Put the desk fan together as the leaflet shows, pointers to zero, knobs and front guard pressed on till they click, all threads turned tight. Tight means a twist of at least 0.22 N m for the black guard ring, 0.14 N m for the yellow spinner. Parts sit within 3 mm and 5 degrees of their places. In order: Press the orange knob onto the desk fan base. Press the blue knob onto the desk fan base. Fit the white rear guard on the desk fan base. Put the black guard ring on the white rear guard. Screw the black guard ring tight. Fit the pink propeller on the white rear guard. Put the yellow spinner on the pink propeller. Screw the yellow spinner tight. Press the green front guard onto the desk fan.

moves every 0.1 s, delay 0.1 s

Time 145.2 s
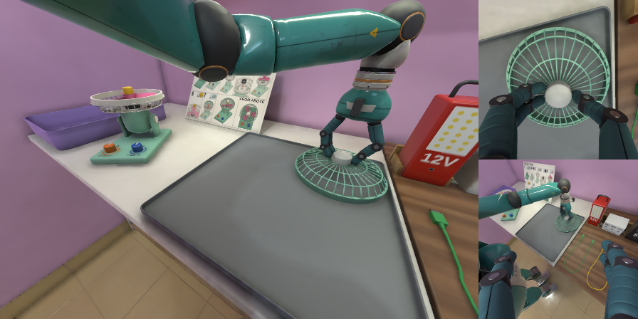C532 R565458227483567572598511513126t500425646i512574647m488574647e594461126 L560549332500600500568500427037t500528646i512474647m488473647e486496320 E546532

Lt500500499i500506500m500505500
L500500500i500502500m500500499
L500498500t500490498i500504499m500504499
L501495499t500483495i500508497m500508497
L500490500t500479494i500512496m500512497
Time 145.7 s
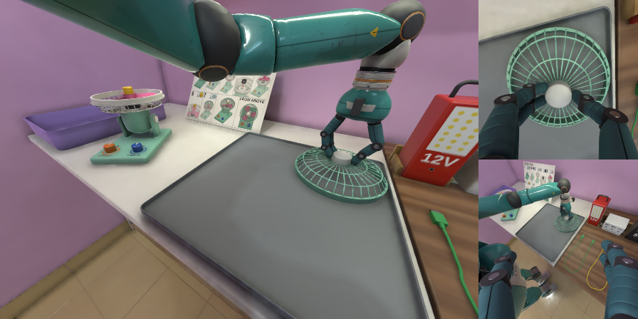C532 R565458227483567572598511513126t500425646i512574647m488574647e594461126 L560548332500600500568500427033t500526646i512477647m488475646e487495320 E546532

L500486500t500482494i500513495m500513496
L500486500m500514496
L500488500
L500493500
hold
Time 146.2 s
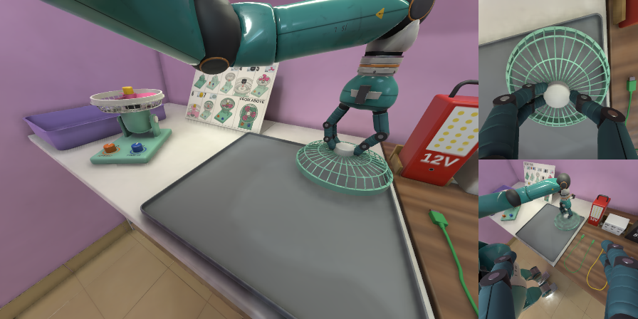C532 R565458227483567572598511513126t500425646i512574647m488574647e594461126 L560543332500600500568500426031t500524645i512477646m488475646e486493321 E546532

hold
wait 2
L498498502
L494495505500499500500
L486490511500498500500
L478487517500498500500e482499511
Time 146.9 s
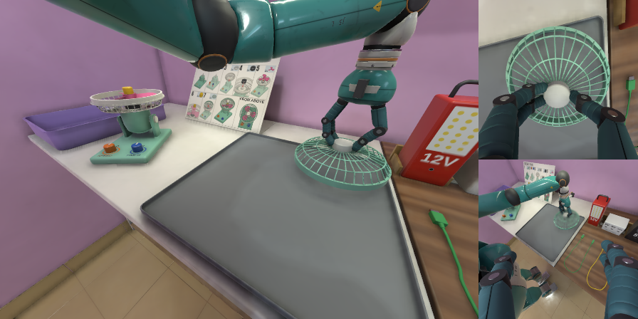C532 R565458230483567572598511513126t500425646i512574647m488574647e594461129 L557539337500600500569500427031t500524645i512477646m488475646e484492326 E546532

L469484525500497500500e472494517
L462483529500496500500e465488520
L458484530500495501500e461483521
L457483529500495501500e461481519
L457484528499496500500
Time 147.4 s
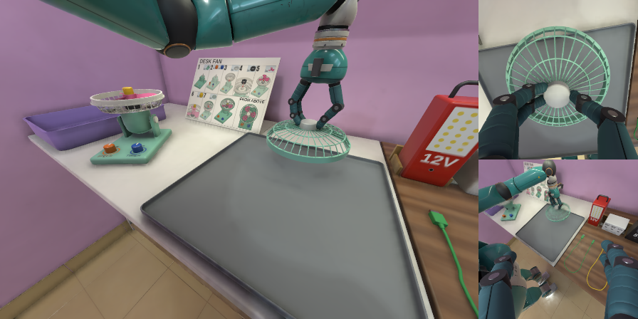C532 R565459227483567572598511513126t500425646i512574647m488574647e594462126 L537531349500600501574501433031t500524645i512477646m488475646e465486333 E546532

L456482528499496500500e460483512
L454483527500495501500e460480510
L455483525500495500500e461482506
L455483523500496500500
L453482523500496500500
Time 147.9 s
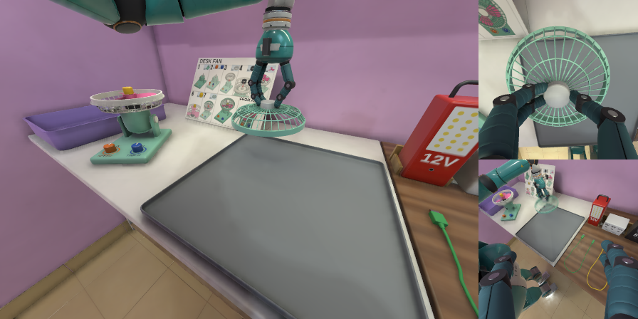C532 R565458227483567572598511513126t500425646i512574647m488574647e594462126 L515522362500600500579500439031t500524645i512477646m488475646e448478337 E546532

L452484521499495501500
L452483520500495501500
L452483518500495500500
L451483517500495500500
L450482516500495500500
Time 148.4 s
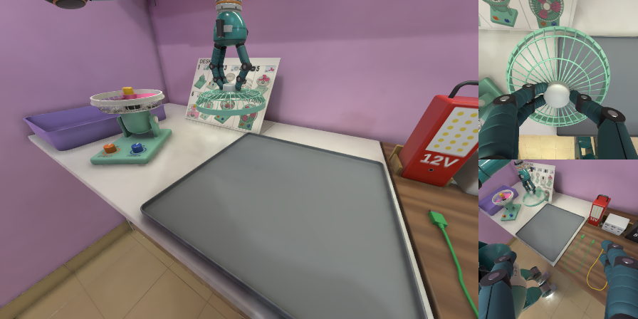C532 R565459227483567572598511513126t500425646i512574647m488574647e594462126 L486513374500600500585500447031t500524645i512477646m488475646e423468335 E546532

L450482514500496500500
L449483513500496501500
L448484512500495501500
L448485510500495500500
L448486509500495500500
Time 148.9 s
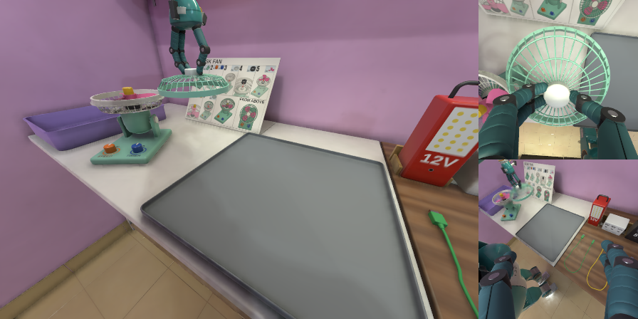C532 R565459227483567572598511513126t500425646i512574647m488574647e594462126 L461504380500600500588500453031t500524645i512477646m488475646e409460330 E546532

L447487507500495500500
L446488505500496500500
L446490504500496501500
L446493503500495501500
L448499502500495500500
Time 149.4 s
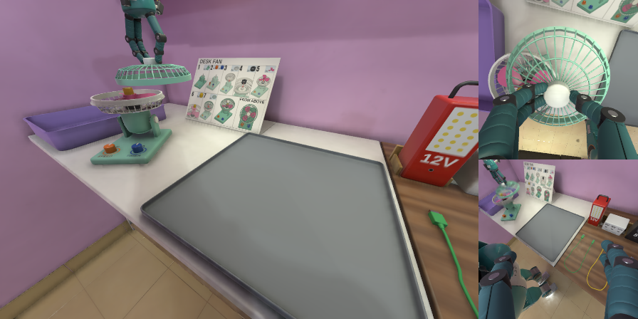C532 R565459227483567572598511513126t500425646i512574647m488574647e594462126 L429498383499600500592501462031t500524645i512477646m488475646e396440316 E546532

L451505501500496500500t500484495i500514496
L460511500500497500500
L471515499500497501500
L483513500
L492509500
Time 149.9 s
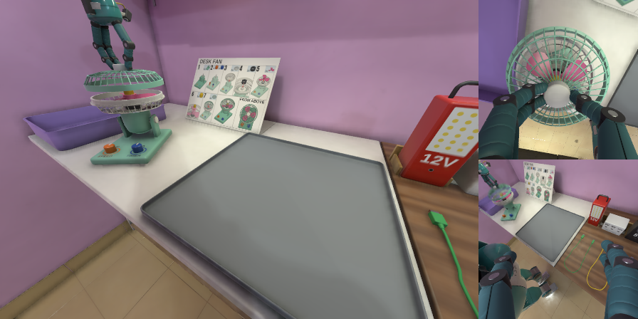C532 R565459227483567572598511513126t500425646i512574647m488574647e594462126 L411503383499600500594501467031t500524645i512477646m488475646e395432311 E546532

hold
hold
L501500500
hold
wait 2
L500500499500500499500
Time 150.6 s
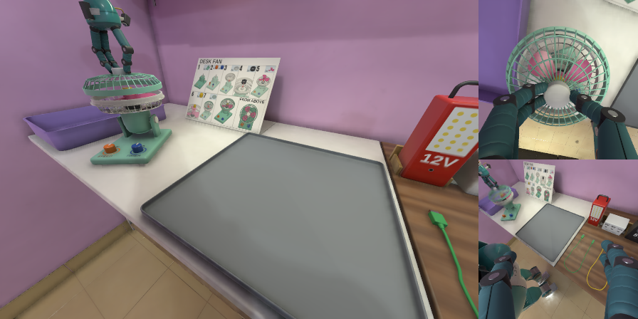C532 R565459227483567572598511513126t500425646i512574647m488574647e594462126 L410505383499600500594501467031t500524645i512477646m488475646e395433311 E546532

hold
hold
L500499500
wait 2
L500501500
L501502500500500501500
L501503501499500502500
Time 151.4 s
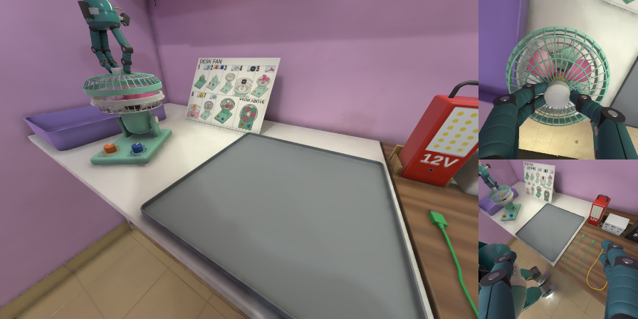C532 R565459227483567572598511513126t500425646i512574647m488574647e594462126 L410505383500600500594500467031t500524645i512477646m488475646e395432311 E546532

L502504501
L501505501499500501500
L501505500
L500505500
L500505500
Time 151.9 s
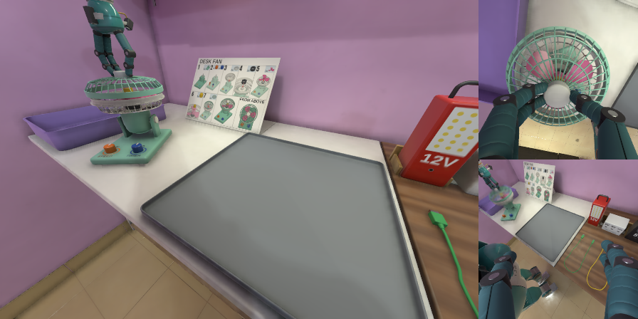C532 R565459227483567572598511513126t500425646i512574647m488574647e594462126 L410507383498600498594502467031t500524645i512477646m488475646e395435313 E546532

L500505500
L500505500
L500505500
L500505500
L500505500
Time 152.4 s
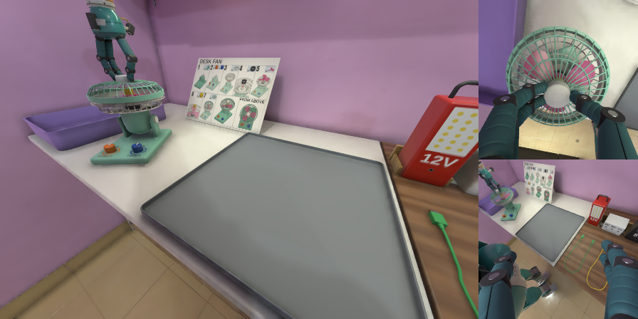C532 R565459227483567572598511513126t500425646i512574647m488574647e594462126 L410510383498600498594502467031t500524645i512477646m488475646e395436313 E546532

L500504500
hold
L500500500
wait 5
L500503500
L500507500
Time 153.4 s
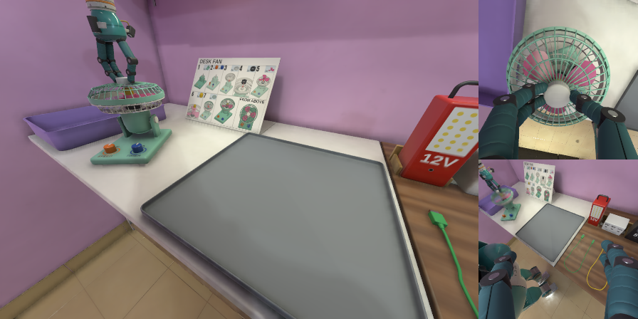C532 R565459227483567572598511513126t500425646i512574647m488574647e594462126 L410511383498600499594502467031t500524645i512477646m488475646e395436313 E546532

L500510500
L500513500
L500514500
L499515500
L500515500
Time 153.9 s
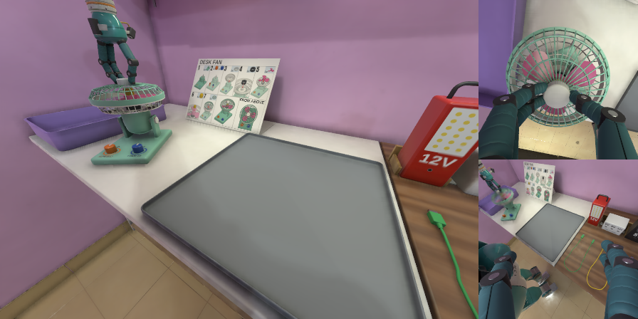C532 R565459230483567572598511513126t500425646i512574647m488574647e593462129 L410512386498600500594501467031t500524645i512477646m488475646e394436316 E546532

hold
L500511500
L500507500
L500502500
L500498500
L500498500
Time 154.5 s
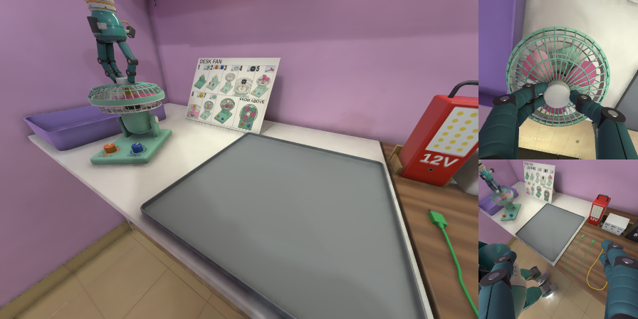C532 R565459230483567572598511513126t500425646i512574647m488574647e594461129 L410511386498600499594501467031t500524645i512477646m488475646e395436316 E546532

L500498500t500483494i500513496m500513496
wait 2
Lt500491497i500506498m500506498
L500499500t500501500i500501500m500501500
Lt500502500i500499500m500499500
Lt500503500i500497500m500497500
Lt500503500i500496500m500496500
Lt500507500i500491500m500492500
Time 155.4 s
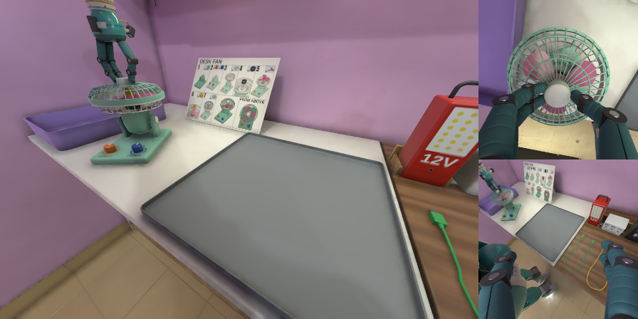C532 R565459227483567572599511513126t500425646i512574647m488574647e594462126 L410511384498600499594502467037t500527646i512475647m488473647e395436313 E546532

L500497500t500515500i500484500m500485500
L501492499t500515500i500485500
L505484496503501500500
L509477492506502500500
L516473486510503500500
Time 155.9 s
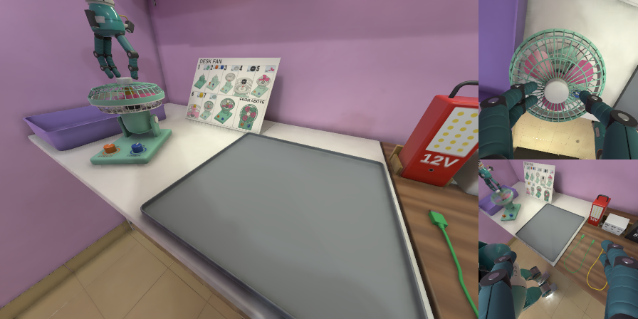C532 R565459227483567572598511513126t500425646i512574647m488574647e594462126 L412506383498600502594503466068t500543646i512458647m488458647e395429309 E546532

L523474480514505500500
L528476475518506500500
L530477473520507500500e496469455
L532478472520507501500e488483458
L531480473519506501500e486492465
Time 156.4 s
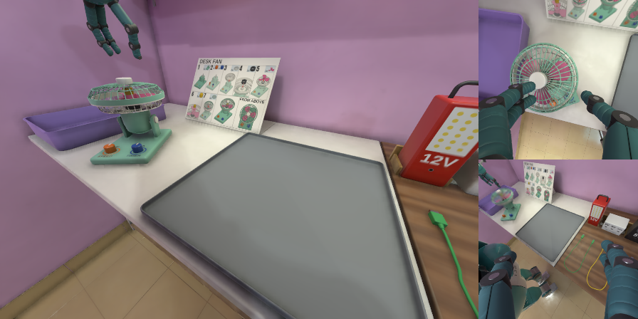C532 R565459227483567572598511513126t500425646i512574647m488574647e594462126 L425492371498594533590516459070t500544646i512457647m488458647e394411287 E546532

L528482477516506501500e487498472
L524485481513505502500e485506482
L516491487509503501500e488508491
L509494493506502500500e492505495
L503498497e496503499
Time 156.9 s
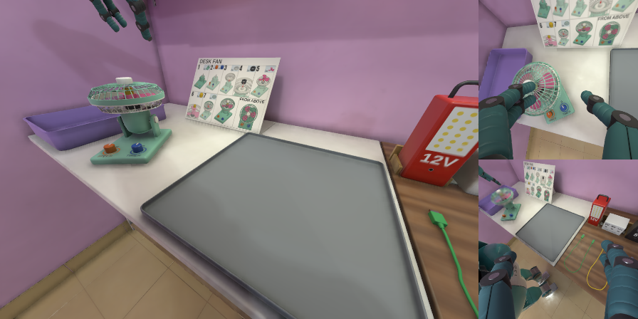C532 R565458230483567572598511513126t500425646i512574647m488574647e594461129 L437484365499583555586529458070t500544646i512457647m488458647e388412281 E546532

L501500499
hold
hold
hold
hold
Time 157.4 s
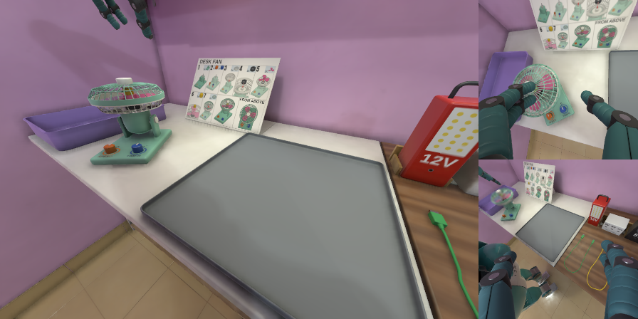C532 R565459227483567572598511513126t500425646i512574647m488574647e594462126 L438484362500582557586530457070t500544646i512457647m488458647e387413278 E546532

hold
hold
hold
hold
hold
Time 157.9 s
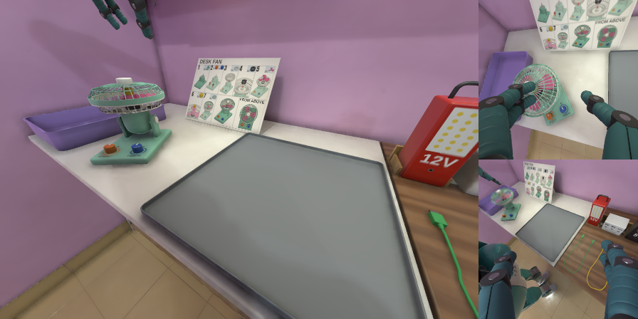C532 R565459227483567572598511513126t500425646i512574647m488574647e594462126 L438484362500582557586530457070t500544646i512457647m488458647e387413278 E546532

done
